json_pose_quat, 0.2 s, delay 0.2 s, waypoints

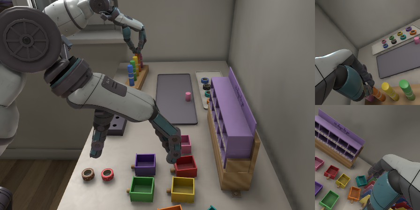R 684 -154 229, 0 0 -100, 100 0 0, 119, tips 21 -14 152, 30 130 154, 6 130 155. L 611 597 146, 6 3 -100, -97 -25 -6, 0, tips 21 -49 153, 34 -64 155, 9 -63 154. Base. Camera 752 -498 554, -4 83 -55, 100 2 -4
{"right": {"position": [0.684, -0.154, 0.229], "rotation": [0.000, 0.707, 0.707, 0.000], "gripper": 0.119, "thumb": [0.021, -0.014, 0.152], "index": [0.030, 0.130, 0.154], "middle": [0.006, 0.130, 0.155]}, "left": {"position": [0.611, 0.597, 0.146], "rotation": [0.029, -0.790, 0.613, -0.014], "gripper": 0.000, "thumb": [0.021, -0.049, 0.153], "index": [0.034, -0.064, 0.155], "middle": [0.009, -0.063, 0.154]}, "base": [0.000, 0.000, 0.000]}

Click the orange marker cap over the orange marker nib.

{"right": {"position": [0.683, -0.154, 0.228]}, "left": {"position": [0.611, 0.597, 0.124], "rotation": [0.028, -0.789, 0.613, -0.014], "gripper": 0.001, "thumb": [0.024, -0.071, 0.144], "index": [0.031, -0.053, 0.150], "middle": [0.008, -0.054, 0.149]}}
